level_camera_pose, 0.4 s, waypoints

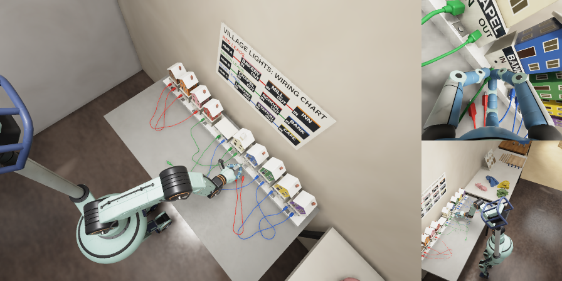R 228 1185 292, 70 43 57, 71 -46 -53, 4, tips 0 -12 144, 4 2 143, -11 8 145. Base. Camera 1247, 5 93 35, 100 -5 0
R557796323570543557571454447004t500500500i500500500m500500500 B500500500

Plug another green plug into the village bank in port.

R558796325568545558573454450000t499515491i499500500m515481486
